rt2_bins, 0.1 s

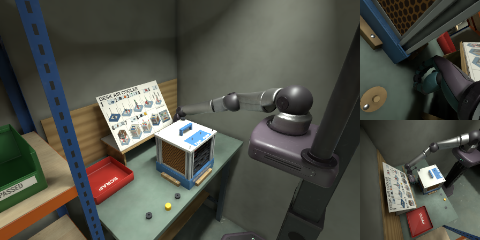R 667 -12 18, 20 5 -98, -25 97 0, 23, tips 15 25 125, 24 62 126, 6 64 125, -10 41 66, -21 39 59. Base. Camera -19 760 735, 55 -70 -46, -78 -62 1

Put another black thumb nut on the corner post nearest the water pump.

0 128 128 130 128 128 126 240 128 129 127 128 127 127 128 127 127 128 128 127 129 127 127 128 128 128
